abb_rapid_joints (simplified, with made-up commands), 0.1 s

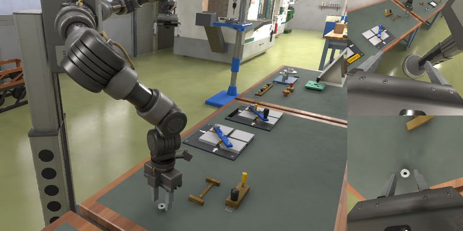R joints 74 81 -116 104 -50 -11 -108, 312 -557 33, 0 0 -100, 60 -80 0, 46. L joints 94 64 -75 107 -72 48 -131, 447 275 410, -15 -76 -63, -98 19 1, 110. Torso joints 873. Base. Camera 202 -1234 610, 18 90 -40, 98 -18 4
T_ROB_R: MoveAbsJ [74.2,81.0,-116.0,103.6,-49.7,-11.2,-107.6], v10, fine, tool0;
T_ROB_R: g_MoveTo 46.3;
T_ROB_L: MoveAbsJ [94.2,64.4,-75.0,106.7,-71.8,48.0,-130.8], v10, fine, tool0;
T_ROB_L: g_MoveTo 110.0;
Set_torso [872.7];
Set_base [0.0,0.0,0.0];

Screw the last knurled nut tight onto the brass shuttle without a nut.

T_ROB_R: MoveAbsJ [75.9,79.2,-121.2,102.1,-46.0,-10.9,-107.5], v300, fine, tool0;
T_ROB_L: MoveAbsJ [94.3,64.4,-74.9,106.8,-71.8,48.1,-130.8], v10, fine, tool0;
Set_torso [871.9];
Set_base [-0.1,0.0,0.0];
